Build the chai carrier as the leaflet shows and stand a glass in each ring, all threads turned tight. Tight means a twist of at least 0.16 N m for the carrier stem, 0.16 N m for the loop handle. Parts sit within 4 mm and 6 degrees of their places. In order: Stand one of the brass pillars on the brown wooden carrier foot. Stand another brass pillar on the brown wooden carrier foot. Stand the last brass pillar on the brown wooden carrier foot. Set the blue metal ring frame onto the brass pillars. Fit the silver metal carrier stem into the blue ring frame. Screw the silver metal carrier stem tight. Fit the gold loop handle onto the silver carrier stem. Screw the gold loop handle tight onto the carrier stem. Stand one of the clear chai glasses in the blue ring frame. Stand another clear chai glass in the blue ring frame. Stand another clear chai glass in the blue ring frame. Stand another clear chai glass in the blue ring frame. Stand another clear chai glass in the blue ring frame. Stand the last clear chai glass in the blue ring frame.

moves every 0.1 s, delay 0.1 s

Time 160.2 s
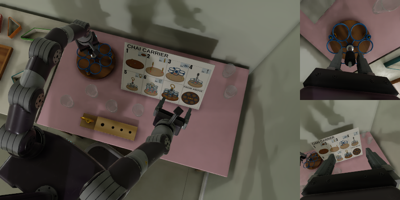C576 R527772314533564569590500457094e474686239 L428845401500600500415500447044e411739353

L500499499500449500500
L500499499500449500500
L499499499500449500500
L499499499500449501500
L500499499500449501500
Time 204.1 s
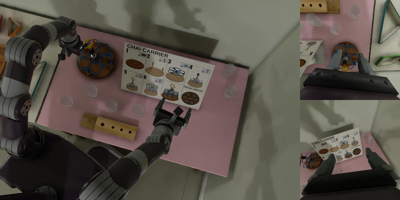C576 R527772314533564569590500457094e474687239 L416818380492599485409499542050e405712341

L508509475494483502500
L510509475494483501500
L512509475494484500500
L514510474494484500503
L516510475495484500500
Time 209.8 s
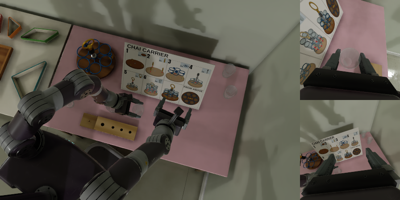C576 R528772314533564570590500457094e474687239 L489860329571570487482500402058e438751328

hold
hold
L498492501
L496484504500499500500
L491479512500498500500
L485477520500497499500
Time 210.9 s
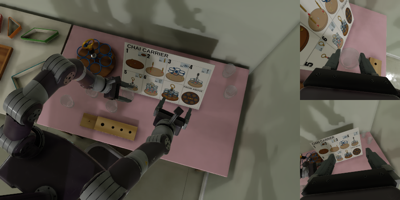C576 R528772314533564570590500457094e474687239 L476841346572569493490500400058e426735335

L477471534500495500500
L478472535500495500500
L478473537500495499500
L479474539500495499500
L480476540500495500500
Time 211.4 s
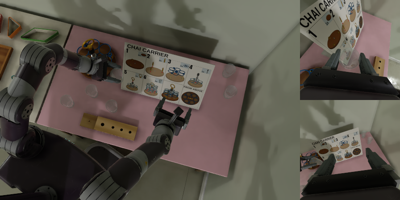C576 R528772314533564570590500457094e474687239 L464826366573568500500500400058e412723340

L481480542501494500500
L482483543501493500500
L483487545501493500500
L483491547500493500500
L483495547500493499500
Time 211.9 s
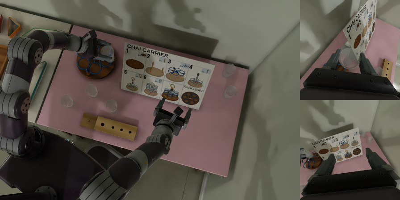C576 R527772314533564570590500457094e474687239 L454817390572568508512500401058e403720345

L484498547501493499500
L483501546501494500500
L482505543501494500500
L480510538501494500500
L479514530501494500500
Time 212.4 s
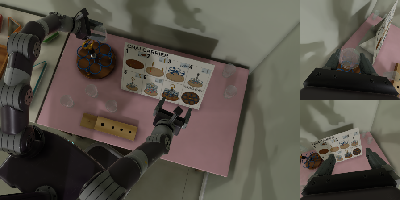C576 R527772314533564570590500457094e474687239 L444818415571568516523500403058e396731354

L478519517501495501500
L478524506501496501500
L479528497500497501500
L480529492500497501500
L486523491
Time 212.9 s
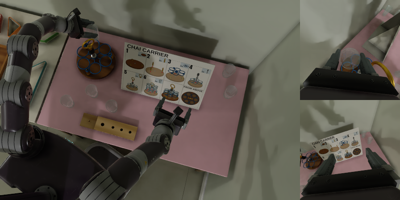C576 R527772314533564569590500457094e474687239 L432832421569569522530500405058e390742358

L491514493500499500500
L495508495500499500500
L497505496
L498503497
L499501497
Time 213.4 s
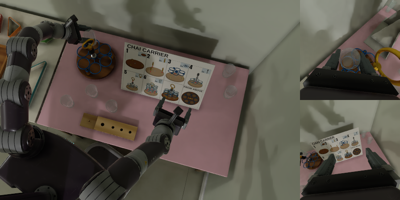C576 R527772314533564569590500457094e474687239 L428839419568569523532500405058e387747359

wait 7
L500498498
L501498498
hold
hold
hold
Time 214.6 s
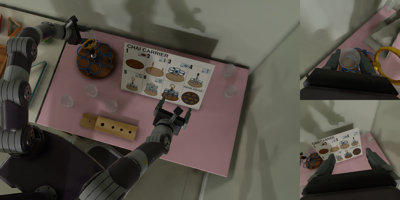C576 R527772314533564569590500457094e474687239 L428839418568569523532500405058e387747359

L501506498
L502514497
L501521497
L500523498500499501500
L500521499
L500518499
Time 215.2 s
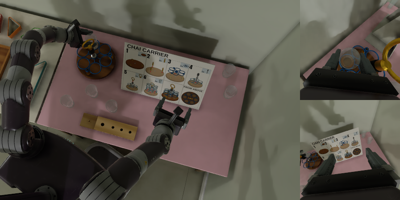C576 R527772314533564569590500457094e474687239 L429848418568570523532500405058e388754359

L500514499
L500509499
L500504499
hold
hold
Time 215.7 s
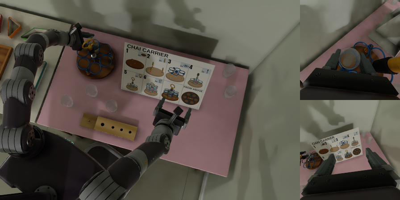C576 R527772314533564569590500457094e474687239 L429855418568570523532500405058e388761360

L500498498500500500510
L500499498500500500508
hold
hold
hold
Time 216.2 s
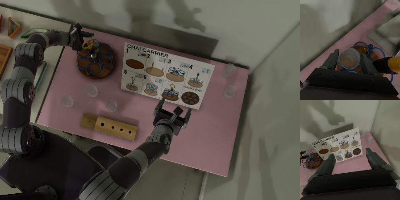C576 R527772314533564569590500457094e474687239 L429855418568570523532500405066e388761360

hold
L496490498
L493481497
L489474495
L485472493
L481479492
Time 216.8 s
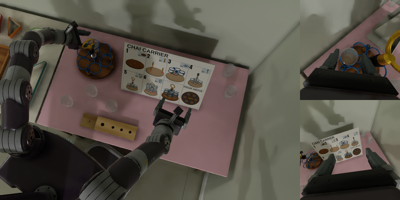C576 R527772314533564569590500457094e474687239 L425847417568570524533500406066e386754359

L477490491
L471498489500499499500
L468502485
L476502480500499500500
L489499475500499500503
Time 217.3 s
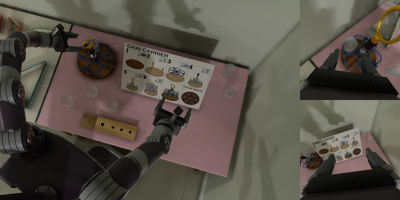C576 R527772314533564569590500457094e474687239 L410844411568569525534500406066e377747357

L506497469
L519495464
L526493461500501499500e515482493
Re501500501 L530492459e518482494
L532493460500502499500
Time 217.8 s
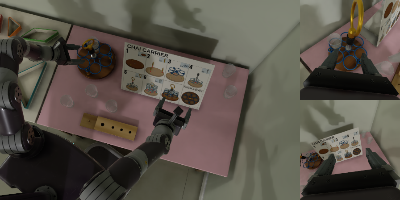C576 R527772314533564569590500457094e474686239 L417842393568569525534500406069e379738353

L534493462500502499503
L536492465500502499500
L537493468500502499500
L532494475500502499500
L524495482500502499500
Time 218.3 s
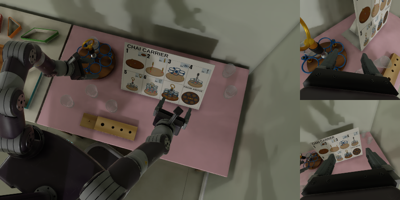C576 R527772314533564569590500457094e474686239 L437839374570568524532501405072e393732348

L516497488
L510498492500501499500
L505498496
L502498498
hold
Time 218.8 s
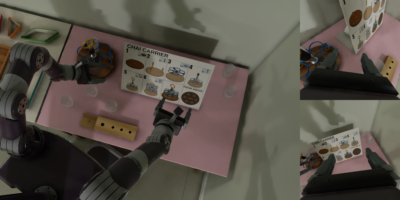C576 R527772314533564569590500457094e474686239 L443838369571567522530500405072e400730345

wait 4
L500500500
hold
hold
L499499499
hold
B500500501
B500498506
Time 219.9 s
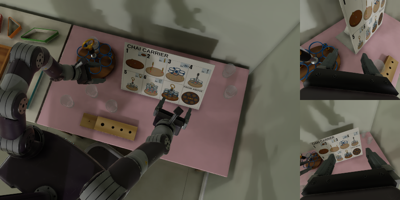C576 R527772314533564569590500457094e474686239 L443838370571567522530500405072e400731345

B500494517
B500490530
B500487541
B501484551
B501481560
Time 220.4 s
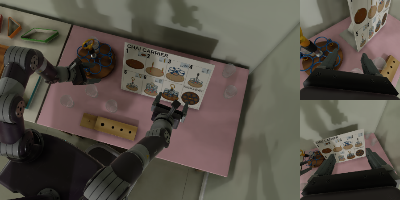C576 R524772321527564572594500465094e477686242 L436838369569567528538500407072e394731341

B501478567
B501477572
B502476575
B502476576
B501477574
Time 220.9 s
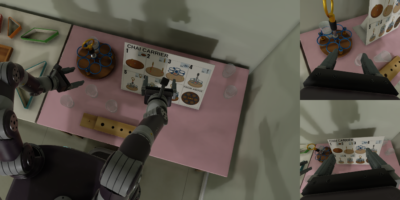C576 R511772341507564576600500490094e486686253 L413838365559567545560500420072e380731327

B501478570
B501479565
B501481558
B501485548
B500488537
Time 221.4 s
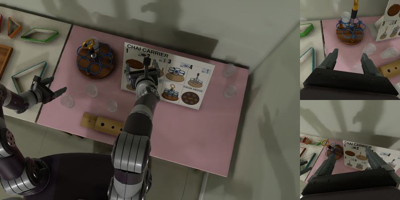C576 R492772357487564576599500516094e491686265 L392838355545567559579500439072e370731309

B500492526
B500496514
hold
hold
hold
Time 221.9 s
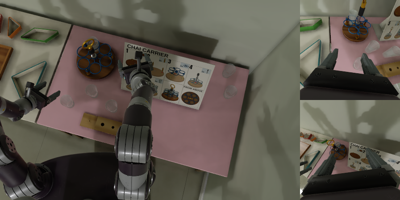C576 R486772361481564574597500525094e492686269 L385838350540567562584500446072e367731303

hold
hold
L508501500
L516503500
L525505500
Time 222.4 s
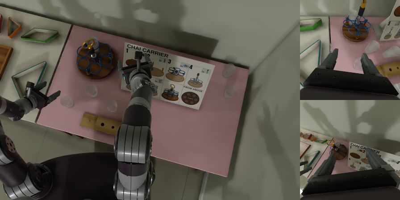C576 R485772361481564574597500525094e492686269 L387838350540567562584500445072e368731304

L531506501501500499500
L536507502
L538509501501501499503
L539509501
Re500499501 L539509501e535512498
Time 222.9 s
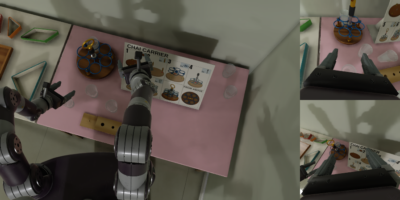C576 R486772361481564574597500525094e492686269 L404842352541566563584500445075e382735308

L539508501501500499500e535512493
Re500500500 L537507501502501499500e531512492
Re500499501 L527505501e522509493
Re500498501 L517503500e514505495
Re500499501 L510502499e508504496
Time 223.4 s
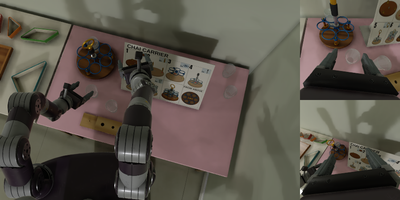C576 R486772361481564574597500525094e492686269 L423847353542565563583500444075e399741306

Re500499501 L506501500e505503496
L504500499e503502497
Re500499501 Le502501496
L501499499
hold
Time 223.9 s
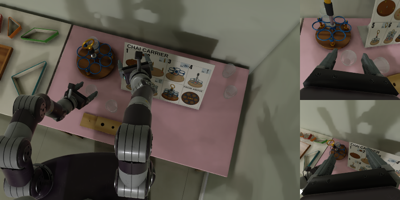C576 R486772361481564574597500525094e492686269 L427848353542565563583500444075e402743303

hold
hold
hold
Re500499500 L501507500e500509495
Re500499501 L502514502500500500496e501518494
L503518504
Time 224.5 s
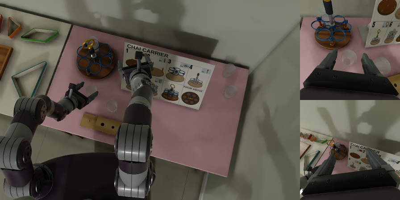C576 R486772361481564574597500525094e492686270 L428851354543565563583500444073e402744303

L503519504
L502517503
L502512502
Re500499500 L501506500e500509494
hold
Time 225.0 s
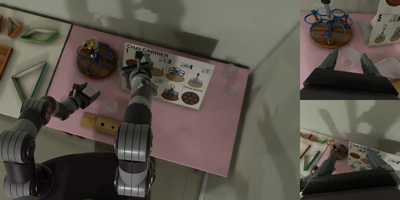C576 R486772361481564574597500525094e492686270 L429860356543565563583500444071e403754304

hold
hold
L500500500500500499483
hold
hold
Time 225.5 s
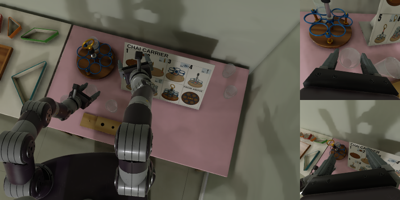C576 R486772361481564574597500525094e492685270 L429860356543564563583500444058e403755302

hold
hold
L500499499500500500494
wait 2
L499492500
L498484502
L493481507
L487480513501499500500
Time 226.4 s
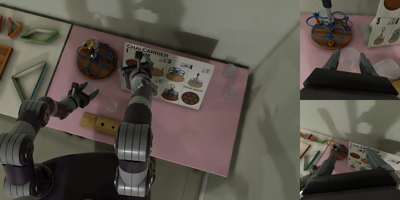C576 R486772361481564574597500525094e492685270 L428856357543564563583499444058e402752302

L482477519
L479475524500499500500
L478475526500498500500
L479475529
L480478531500498500500
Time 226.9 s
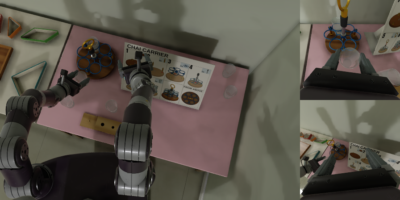C576 R486772361481564574597500525094e492685270 L418843369542564565584500446058e395743303

L482481534
L486485536501498501500
L490490537501498501500
L497496537500498500500
L503501536
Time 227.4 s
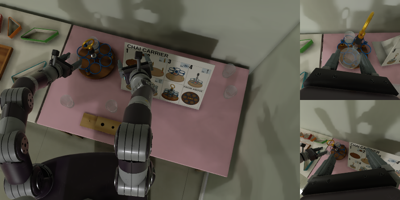C576 R486772361481564574597500525094e492685270 L410836389539564566586500449058e391741310

L508504535501498500500
L509505533501498500500
L508504524
L506502514
L503500508
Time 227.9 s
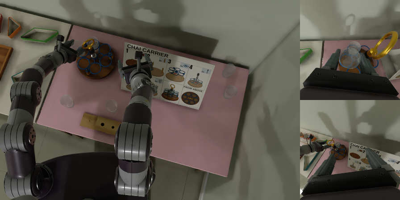C576 R486772361481564574597500525094e492685270 L413839407538564566587500451058e393751318

L502499505
L502500503500499500500
hold
L501499500
hold
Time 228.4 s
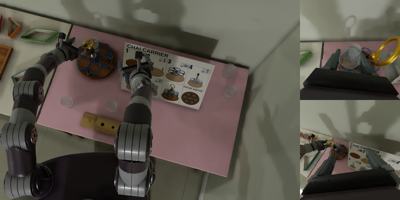C576 R486772361481564574597500525094e492685270 L414840409537564567587500452058e394754320

hold
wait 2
L499506499
L499515500
L499521500
L499523499
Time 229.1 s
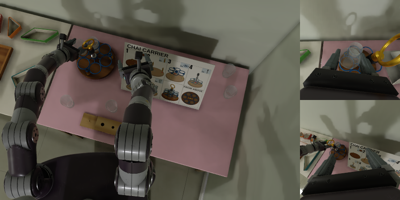C576 R486772361481564574597500525094e492685270 L414844410537564567587500451058e394757320

L499522498
L500518499
L500514499
L500509498
L500504498
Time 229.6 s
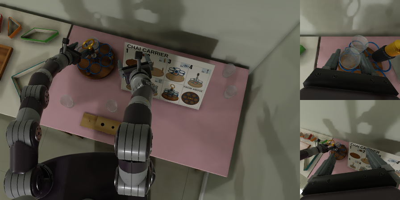C576 R486772361481564574597500525094e492685270 L414855410537564567587500451058e394769321

hold
hold
L500499499500501500510
L500499499500501500508
hold
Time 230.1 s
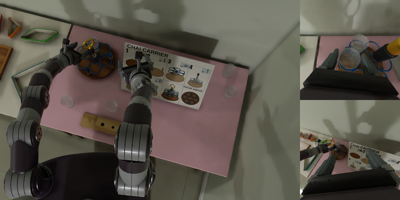C576 R486772361481564574597500525094e492685270 L414856410538564567587500451068e394770321

hold
hold
hold
hold
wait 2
R507504495500501500500 L498492496
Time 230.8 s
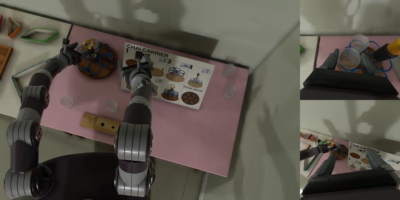C576 R486772361481564574597500525094e492685270 L414856410538564567587500451066e394770321

R516510492500502500500 L496484492
R527516488501504500500 L494476488
R534520484501505500497 L492472485500499500500
R538523483501505500500 L486472483500497500500
R540524484501506500500 L480473482500495500500
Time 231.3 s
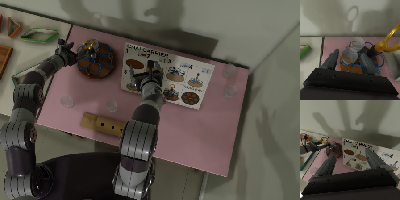C576 R498781355485563576598500519091e495688271 L410845405537564568588500452066e393759318

R540525485500506500500 L475474481500493500500
R541525486500506500497 L470474480499492500500
R542525487501506499500 L468474479499491500500
R542525488501506499500 L467473478500490500500
R542526490500506500500 L467474478500490500500
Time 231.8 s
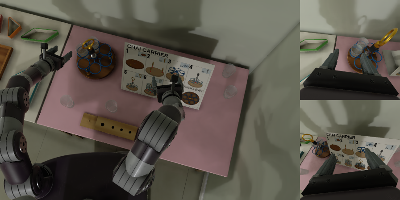C576 R521795348492562578600500509088e507695278 L395831394526564572594500466066e388741310

R543526491500507500497 L469476479500491500500
R543526493501507499500 L475480483500493500500
R543525495501506499500 L481484487499494500500
R543525497500506499500 L487489492499496500500
R543526498500506499497 L491494495500498500500
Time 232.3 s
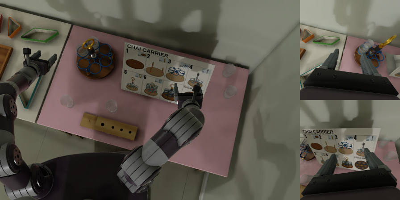C576 R544809344500561579600501499085e525708283 L382820385516564575598500479066e383729300

R543526499501506500500 L495496497500499500500
R543526500501506500500 L497498498500499500500
R543526502500507499500
R543526504500507499497
R543526505500506499500
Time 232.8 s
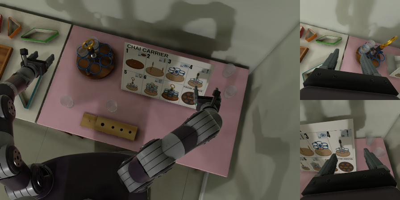C576 R568824345509560579599501488079e540724285 L380819384514564575598500481066e383727299

R542526506501506499500
R541526508501506499500
R541525509500506499500
R538523508500506499500
R533520508501506499497
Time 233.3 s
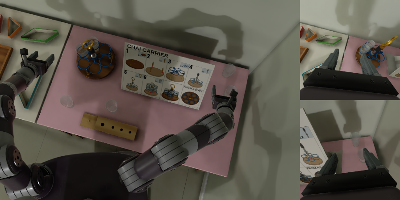C576 R591839349517560579598501479079e551742287 L380819384514564575598500481066e383727299

R524515506
R515509504500503499500
R509504502
R506502501
R504501501500501500500
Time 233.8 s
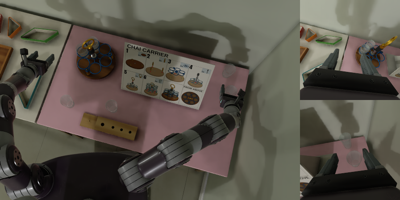C576 R601846352521559578596500474076e555754288 L380819384514564575598500481066e383727299

R502501500
hold
hold
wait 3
L499499498
L498499498
